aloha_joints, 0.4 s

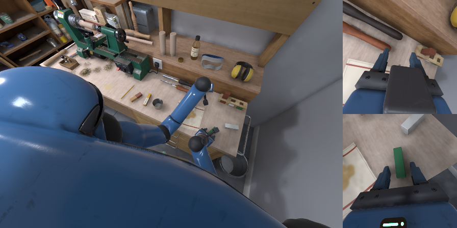R joints -48 -12 121 -42 -90 -117, 407 -76 205, 65 -28 -70, -38 -92 0, 54. L joints -19 21 106 -9 -88 34, 636 59 320, 63 -5 -77, 22 -95 24, 59. Torso joints 630. Base. Camera 88 30 902, 43 22 -88, 46 -89 0
[-0.336, 0.363, 1.850, -0.161, -1.543, 0.594, 0.63, -0.839, -0.217, 2.115, -0.735, -1.578, -2.038, 0.58, 0.630, 0.000, 0.000, 0.000]

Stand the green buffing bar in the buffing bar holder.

[-0.336, 0.363, 1.850, -0.161, -1.543, 0.594, 0.63, -0.839, -0.218, 2.113, -0.734, -1.576, -2.037, 0.15, 0.630, 0.000, 0.000, 0.000]
